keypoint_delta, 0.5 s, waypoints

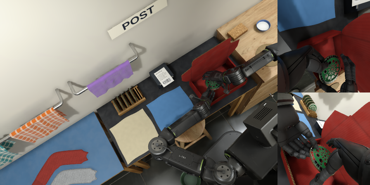R 164 1366 539, 0 100 0, -85 0 53, 81, tips 12 -24 96, 17 102 96, 3 103 97, -11 104 93, -24 98 78. L 141 1364 512, 52 6 85, 17 -99 -3, 0, tips 18 -38 102, 14 -50 105, 3 -45 104, -10 -42 101, -22 -47 91. Base. Camera 1502, -18 92 35, 98 19 0

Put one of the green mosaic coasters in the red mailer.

R500502500497499503506500499t501500500i500501500m500501499r500501500l499502498 L505487498499520500491517502t495481489i503521490m500504498r500500500l500500500 B500500500
